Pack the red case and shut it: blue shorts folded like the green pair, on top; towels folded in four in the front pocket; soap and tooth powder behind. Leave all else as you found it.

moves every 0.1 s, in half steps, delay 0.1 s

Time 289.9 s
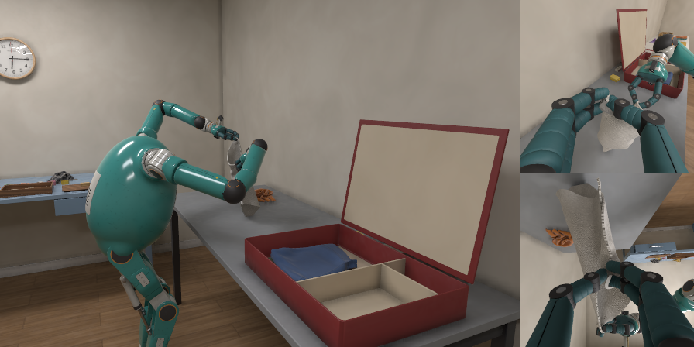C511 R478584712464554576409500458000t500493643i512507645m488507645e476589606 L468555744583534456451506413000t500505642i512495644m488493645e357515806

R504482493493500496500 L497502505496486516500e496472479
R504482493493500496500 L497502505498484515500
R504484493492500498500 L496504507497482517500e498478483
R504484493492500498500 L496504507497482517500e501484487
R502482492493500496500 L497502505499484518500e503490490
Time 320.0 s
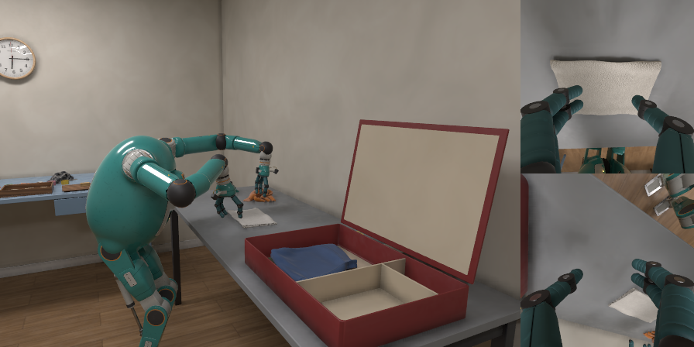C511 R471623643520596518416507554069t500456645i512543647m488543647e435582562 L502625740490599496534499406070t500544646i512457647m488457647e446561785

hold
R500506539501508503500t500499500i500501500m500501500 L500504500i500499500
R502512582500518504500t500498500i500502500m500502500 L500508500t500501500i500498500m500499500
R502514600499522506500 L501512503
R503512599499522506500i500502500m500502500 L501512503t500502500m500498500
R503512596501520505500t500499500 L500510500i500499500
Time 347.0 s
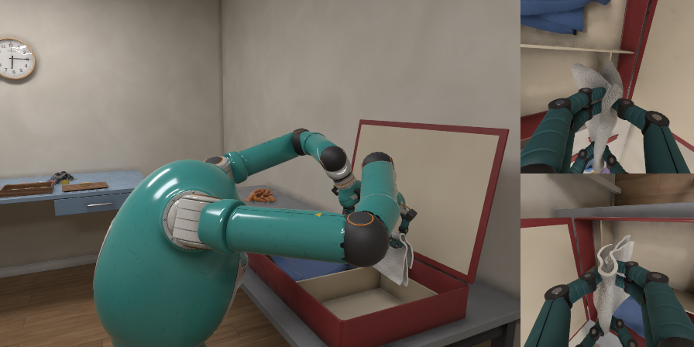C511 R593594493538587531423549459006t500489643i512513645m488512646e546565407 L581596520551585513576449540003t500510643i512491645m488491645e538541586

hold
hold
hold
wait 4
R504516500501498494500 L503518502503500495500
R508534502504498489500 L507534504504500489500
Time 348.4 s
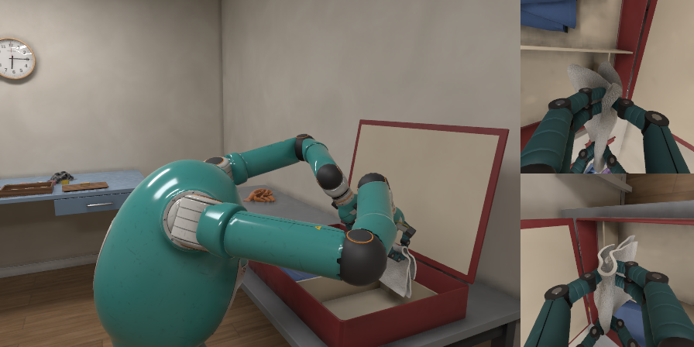C511 R597605494548580536429560462007t500488643i512512645m488512645e544574403 L584607521560578517570439536002t500510643i512491645m488491644e540548584

R508542502505500487500 L509542505505498487500i500517492
R504540500505500491500 L503540502505500491500
R499540497503500495500t500522488 L502538501503500495500t500478488e506518490
R498540496500498496500 L499538502502500497500e506518490
R499540497500498496500 L497538501502500497500e507522488
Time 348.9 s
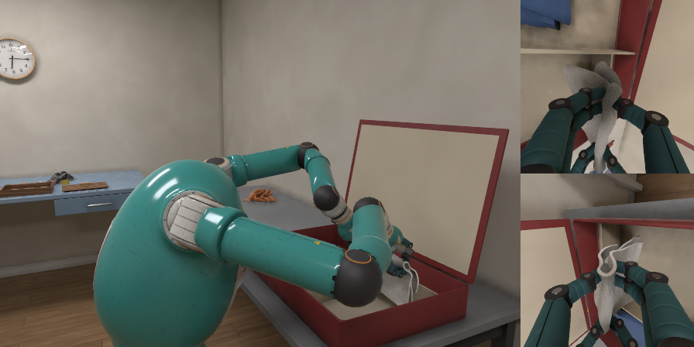C511 R598616494555574539434567465007t500488643i512512645m488512645e541581401 L585618521566573520565432534002t500511644i512491645m488492645e542554581

R498540499502500497500 L497542501502500497500e507526492
R497534498 L497538501
R488530493 L489530496
R481524489 L480522491
R477516487499500502500 L476518489499498502500
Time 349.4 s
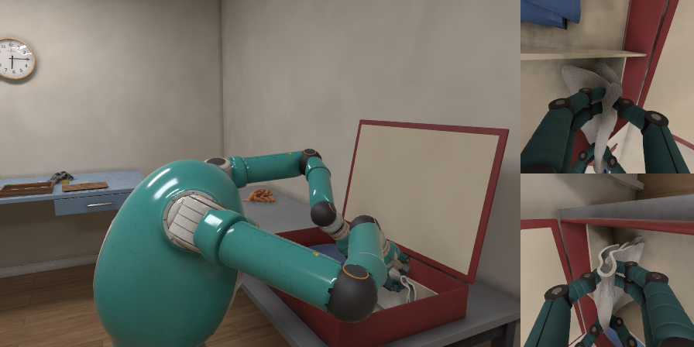C511 R596625494556573540435568465007t500488644i512512645m488512645e539587399 L583627520567571520564431533002t500511644i512491645m488492645e544560579

R476518486498500503500 L476516489498498503500
R476518486 L475516491
R477518487498500503500 L475518491499500502500
R476518486497500505500 L476520489498500503500
R475518488497500505500 L476520489497500505500
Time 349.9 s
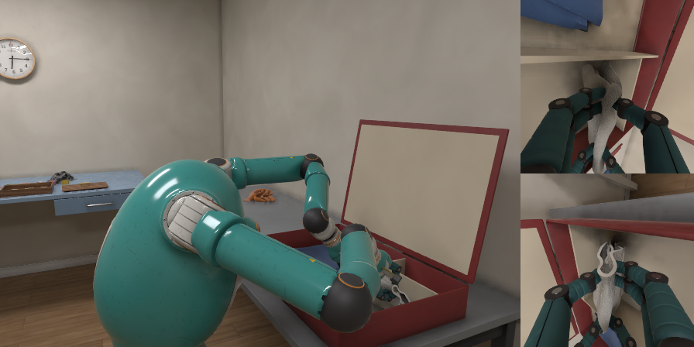C511 R589630490553575539433566465006t500488643i512512645m488512645e536588395 L577632517565573519565433534002t500511644i512491645m488492645e545563576

R475520488497500505500 L475520488497498505500
R476520486497500505500 L475522488497498505500m500516492
R476520486497500505500 L475522488497500505500e502510488
R476518489497498505500 L476518489497500505500
R485512494 L485510494
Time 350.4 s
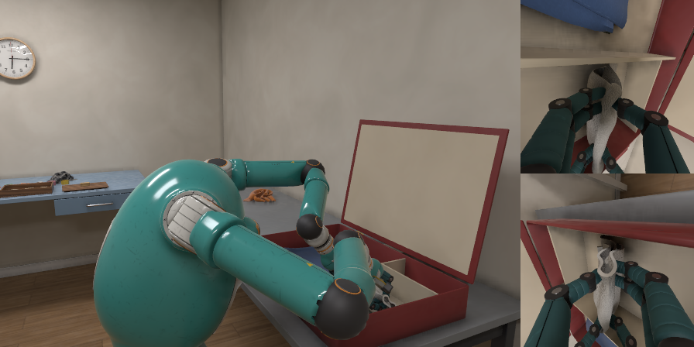C511 R582636487550579537430561463006t500488643i512512645m488512646e534589393 L570638514562577517569437536002t500511644i512491645m488492645e545567573

hold
hold
hold
R491500495499500502500 L490502497499500502500
R483502490498500503500 L482504492498500503500
R477504487498500503500 L478504490498500503500
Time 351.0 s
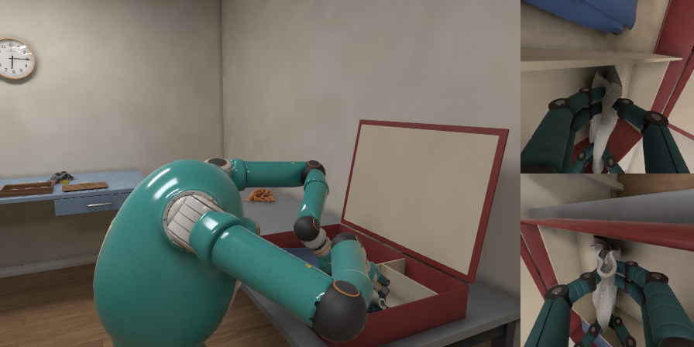C511 R580637486548580536429560462006t500488643i512512645m488512646e533589391 L567639513560578517570439537002t500510644i512491645m488492645e546568572

R476506489498500503500 L478504490498500503500
R478504490497500505500 L476506489497500505500
R480504491497500505500 L478506490497498505500
R483508490497500505500 L482508492497498505500
R484512491496500507500 L484512491496500507500
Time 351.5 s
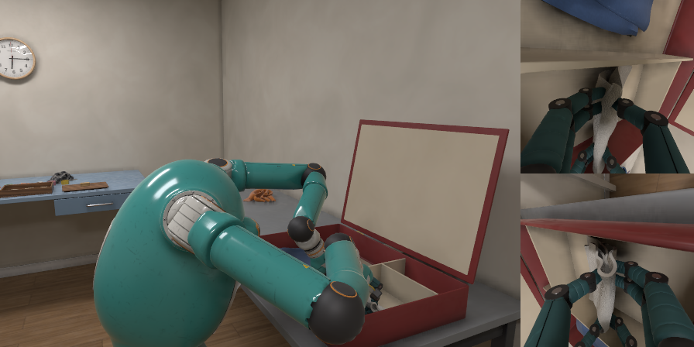C511 R574638483545582535427556462006t500488643i512512645m488512646e532589389 L561640510557581515572442538002t500510644i512491645m488492645e546570570

R486512492495500509500i500482492 L486514492495500509500
R486512492495498509500 L487514495497500510500i500518492
R485512494495498509500 L485512494497500510500
R486514492495500509500 L485512494495500509500
R488512493495500509500 L489512496495498509500t500478488
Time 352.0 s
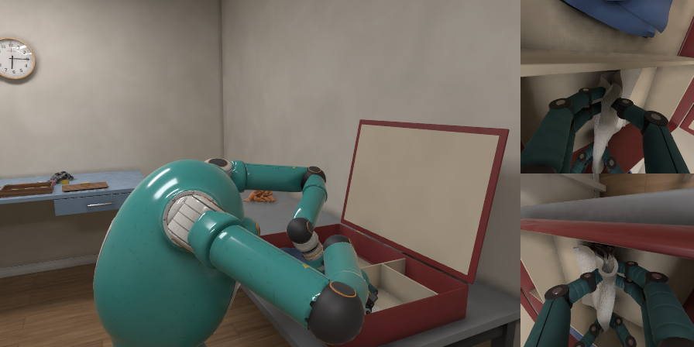C511 R570642481538587531423549459006t500489643i512512645m488512646e532589389 L557644508550586512577450540002t500510644i512491645m488492645e546573571

R489512496494500510500 L490512497494498510500
R491512495493500512500 L492512498493500512500m500517492
R493512496495500513500 L493512496493500512500e498500512
Rm500481491
R498502499498500503500 L498502499i500519491
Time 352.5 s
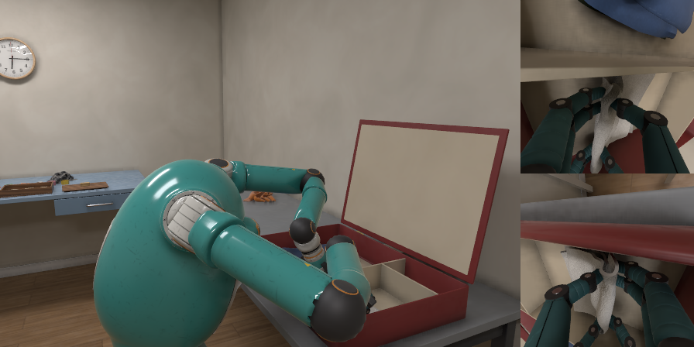C511 R567645480529592527418539457006t500489643i512513646m488513646e533588391 L554647507541591508581460542002t500510643i512490646m488491645e545574573

L497502501499500502500
L499500502
hold
hold
hold
